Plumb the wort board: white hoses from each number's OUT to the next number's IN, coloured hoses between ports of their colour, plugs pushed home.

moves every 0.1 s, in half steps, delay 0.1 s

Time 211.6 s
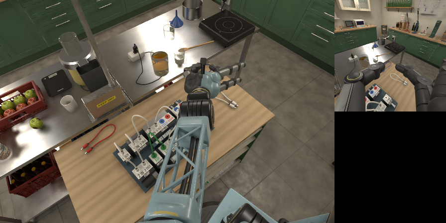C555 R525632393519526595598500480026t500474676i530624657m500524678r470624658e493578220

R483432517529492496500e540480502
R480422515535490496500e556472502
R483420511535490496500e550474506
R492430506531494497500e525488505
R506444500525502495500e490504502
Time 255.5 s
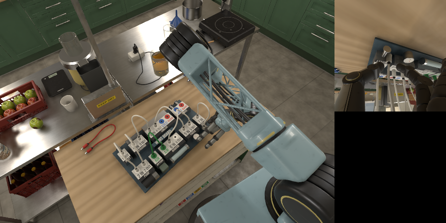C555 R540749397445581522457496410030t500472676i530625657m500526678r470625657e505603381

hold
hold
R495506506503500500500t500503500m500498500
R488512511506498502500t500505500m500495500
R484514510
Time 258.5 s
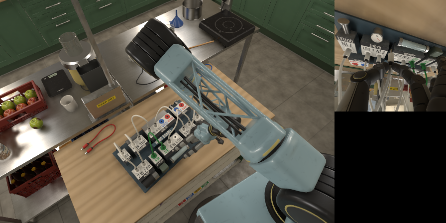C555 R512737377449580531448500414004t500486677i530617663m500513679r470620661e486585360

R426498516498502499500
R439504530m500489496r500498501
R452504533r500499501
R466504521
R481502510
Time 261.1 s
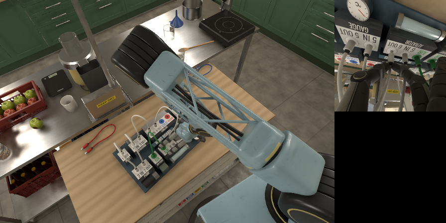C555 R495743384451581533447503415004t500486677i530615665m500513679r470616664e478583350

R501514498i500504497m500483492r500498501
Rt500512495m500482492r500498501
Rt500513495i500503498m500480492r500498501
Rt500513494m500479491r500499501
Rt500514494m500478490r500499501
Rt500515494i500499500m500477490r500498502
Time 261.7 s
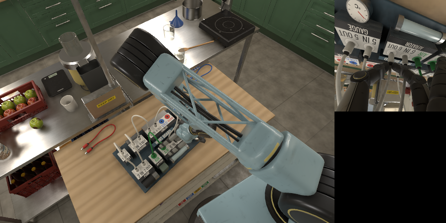C555 R495744384451581534447503415004t500486676i530618663m500513679r470613666e478585350

R500510500t500515493i500499501m500476489
R500518500t500516493i500497502m500475488r500498502
R500526500t500517493i500495503m500474488r500498501
R500532500t500517492i500497502m500473487r500498501
R500534500t500518492i500496503m500471486r500498501
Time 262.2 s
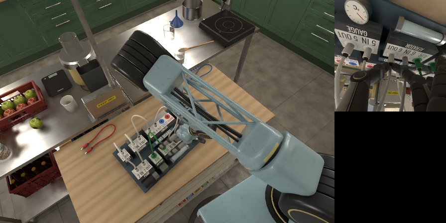C555 R495747384451580534447503415003t500487676i530613666m500514678r470610668e477587350

R500536500t500518492i500495503m500470486r500498501
R500538500t500519492i500495503m500469486
Rt500517493m500471488r500498501
R500530500t500513495m500476491r500500501
R500516500t500510497i500501499m500482494r500502499
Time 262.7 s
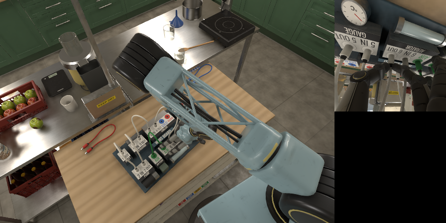C555 R495747384450580534447503415003t500487675i530608669m500514677r470608669e477589351

R500504500t500506499i500504498m500488497r500504498
R500492500i500506496r500505496
R500488500
Rt500508497i500503498m500486495r500504497
Rt500508497m500488496
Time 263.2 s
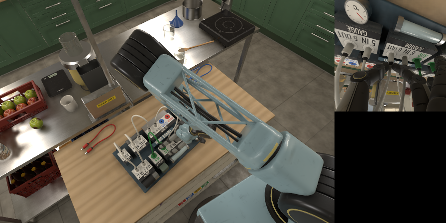C555 R495745384452581533447503415004t500486677i530614665m500513679r470614665e477585350

Rt500507497i500502499m500489496
Ri500502499r500502499
Rt500505498i500502498m500491497r500502498
R500502500t500498499i500504496m500499498r500505496
Rt500491499i500505496m500507499r500507494
R503500500t500489499i500506495m500510499r500508494
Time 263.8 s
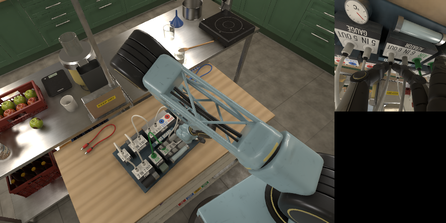C555 R495746384452581533447503415006t500485676i530615665m500514678r470618662e477585350

R508494496t500489500m500510500
R516484490t500494500i500505496m500506500
R532470480
R554456470499502502500i500505496
R583452470493510502500i500505496r500502498
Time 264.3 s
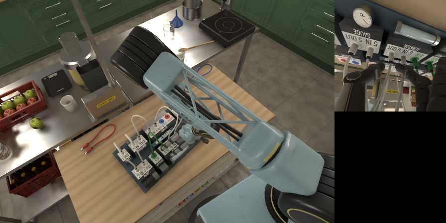C555 R501740380452581534447503415026t500474676i530621660m500524678r470623659e479582350

R611460476487522503500
R631480490481534505500e560504571
R634502502475542508500i500502498e569520586
R631520516472550508500e574534589
R627532523471556507500e548558567
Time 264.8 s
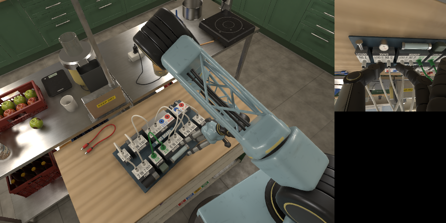C555 R532736378458584533424487436026t500474676i530623659m500524678r470623659e495583368

R625540529471560507500e542566559
R619544535472564505500e567544567
R619546545472570505500r500503497e602518575
R613544558476574506500
R597540571481576505500
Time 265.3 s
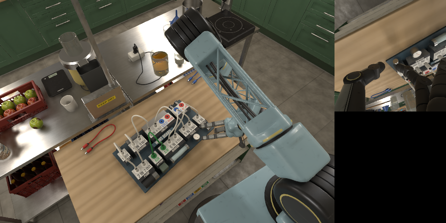C555 R564747388471590533404471494026t500474676i530623659m500524678r470623659e516593386

R576526590486578504500
R559512607491580505500
R542492624495580506500
R527476632499578507500
R512456635501576508500
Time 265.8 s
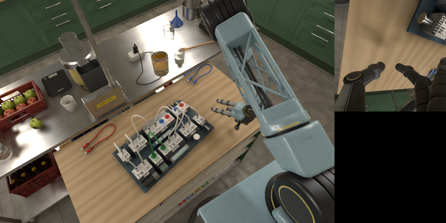C555 R579749416490591539426467559026t500474676i530623659m500524678r470622659e537580391

R500440633502576510500
R489426629502574510500
R481416622501572511500
R472406615501570514500
R471400606500570516500
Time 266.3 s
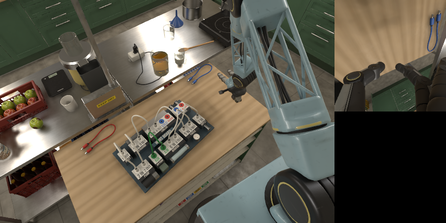C555 R577731448507591541481461590026t500474676i530623659m500524678r470622659e549559384

R469396599496572515500
R463396594493574515500
R459404586491576514500
R457416576488576514500
R451436568487578513500e465522507
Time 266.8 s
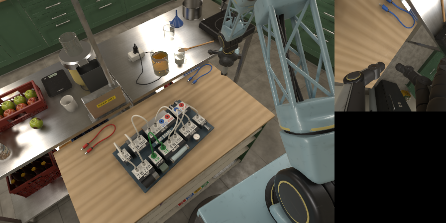C555 R568706471518595526547469582026t500474676i530623659m500524678r470622659e550550379

R446454562490578512500e459540518
R438474555493578512500e454554521
R432486550495578512500e457562524
R429494545498578514500
R430498543500578516500
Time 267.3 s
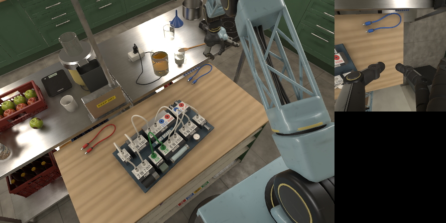C555 R552699485517598507593482532026t500474676i530623659m500524678r470622659e540564385

R434500541501578517500
R435500540501578517500
R444498539500578518500
R451498537499578517500
R462496536499572517500
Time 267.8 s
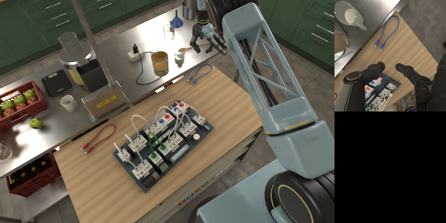C555 R537698494505600500595495471026t500474676i530623659m500524678r470622659e537576389

R467494533497564516500
R478492523497550513500
R487494515497536510500
R495496509500518506500
R500500503500506503500
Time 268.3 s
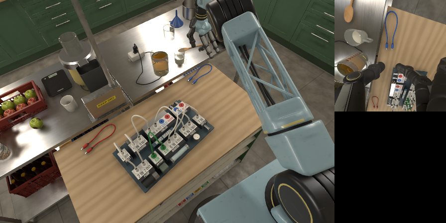C555 R530697500493600498572503430026t500474676i530623659m500524678r470622659e539586393

R500500500
hold
hold
R500504500e503504500
R500514500e503514500
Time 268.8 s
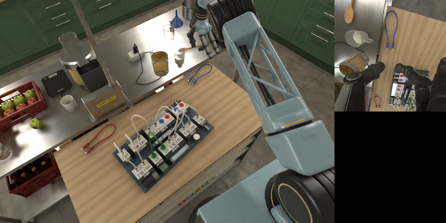C555 R530697500493600498572504430026t500474676i530623659m500524678r470622659e540586394

R500528500e501526498
R500538500e500536500
R500548500e500542500
R500548500e502544501
R500546500e500542500
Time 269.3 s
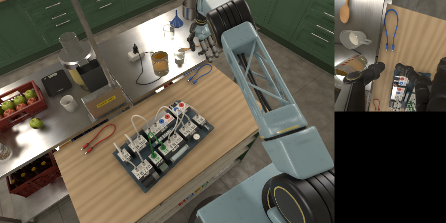C555 R530706500493600498572504430026t500474676i530623659m500524678r470622659e540593394

R500538500e498538499
R498534499e498534499
R498532499e500532497
R500536500e500536500
R500536500e500536500
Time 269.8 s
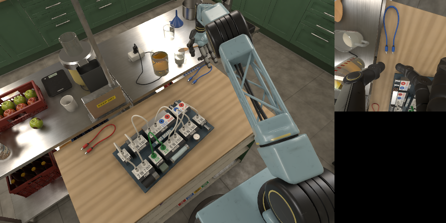C555 R530717500493600498572504430026t500474676i530623659m500524678r470622659e540605394

R500534500e500534500
R500530500e500530497
R500532500e501534498
R500536500e501536498
R500538500e500538500
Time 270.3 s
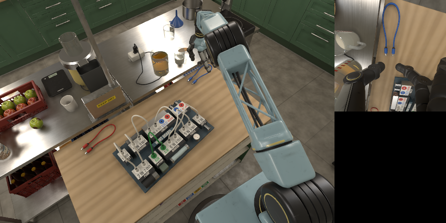C555 R530725500493600498572504430026t500474676i530623659m500524678r470622659e540612394

R500534500e498534499
R500534500e498534499
R500532500e500532497
R501536498e501534498
R501536498e501536498
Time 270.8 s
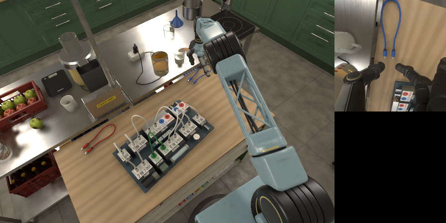C555 R530734500493600498572504430026t500474676i530623659m500524678r470622659e540621394

R500538500e500540500
R500536500e498538499
R500538500e498538499
R500536500e500536500
R500534500e501534498
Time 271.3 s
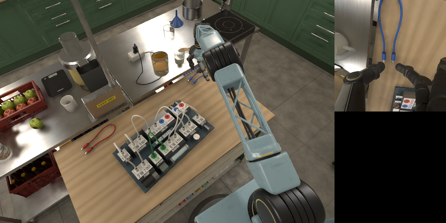C555 R530745500493600498572504430026t500474676i530623659m500524678r470622659e540632394

R500526500e501530498
R500514500e500520497
Re500508497
R500500500
hold
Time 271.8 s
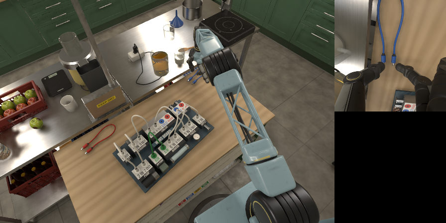C555 R530748500493600498572504430026t500474676i530623659m500524678r470622659e540637394

hold
hold
R503506487496500499500
R505514475491500498500
R505526478
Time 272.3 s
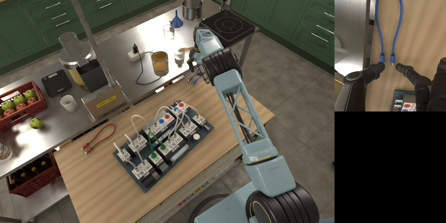C555 R530749498493600495572502430026t500474676i530623659m500524678r470622659e540637394

R503532490
R501526498498500499500
hold
hold
hold
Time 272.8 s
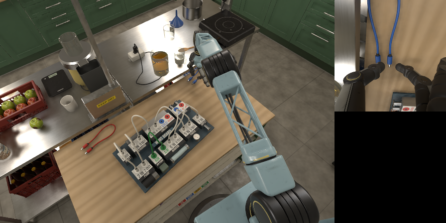C555 R531754497494600494572500430026t500474676i530623659m500524678r470622659e539640394

hold
R500510500t500502500i500502498m500499500r500502498
R500518500t500504500m500496500
R500526500t500508498i500501499m500489497r500501499
R499528502t500501500i500502498m500499500r500503497
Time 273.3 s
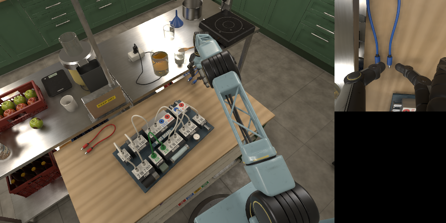C555 R531757497494600494572500430020t500477676i530622659m500520677r470621660e539642395

R499528502t500501500m500499500
R499526502502502501500t500509497i500501499m500488496r500502498
R500524500t500500501i500503497m500501501r500504496
R500520500t500505499i500502498m500493498r500503497
R500516500t500496502i500505496m500507503r500505496
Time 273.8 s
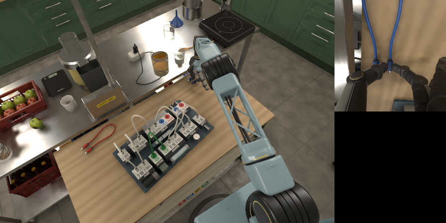C555 R531764497494600494571500430010t500482675i530621661m500515676r470620661e540646396

R500516500
R498516499m500506502
R498516499i500501499m500504501
Rm500501500
hold
